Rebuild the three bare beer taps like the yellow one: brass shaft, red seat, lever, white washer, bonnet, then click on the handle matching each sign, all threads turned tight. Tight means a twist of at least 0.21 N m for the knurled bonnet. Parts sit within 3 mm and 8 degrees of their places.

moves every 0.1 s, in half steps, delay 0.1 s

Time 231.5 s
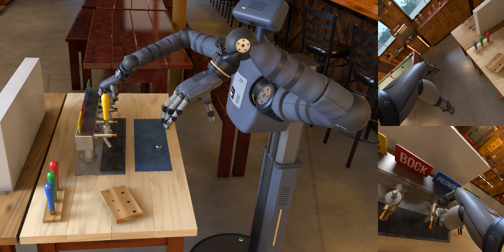C528 R422696671500600500401500510021t510525624i525559625m507563626r490543556l478542551e510627715 L509611468500600500598500520096t515512623i521394624m504394625r487393622l472396602e604598463

Rt501497500i500504500m500504500
Rt503494500i500510500m500508500r500499502l500499501
Rt504495500i499512500m500507500r500496504l501498505
Rt504499500i499508500m499505499r500499505l500499504
Rt503502500r500497505l501498504
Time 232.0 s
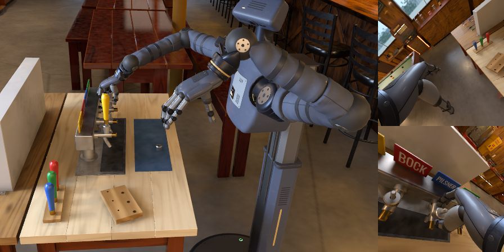C528 R422696671500600500401500511037t512518624i525569625m508571626r490542557l478540552e510627715 L509611468500600500598500520096t515512623i521394624m504394625r487393622l472396602e604598463

Rt502503500m499500500r500500506l501499504
R500500500500484500500l501499504
R502500500500456500500
R502500502498436500500r500500502e515494511
R502500500498432500500l500500501
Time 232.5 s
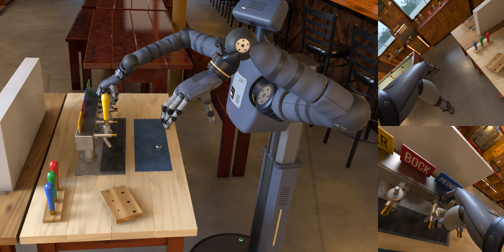C528 R422696671500600500400500497037t515521624i524573625m506573626r490541565l479539559e511627716 L509611468500600500598500520096t515512623i521394624m504394625r487393622l472396602e604598463

R500498500500432500500
R500500500500434500500
R500500500500440502500
R500500498500462502500
hold
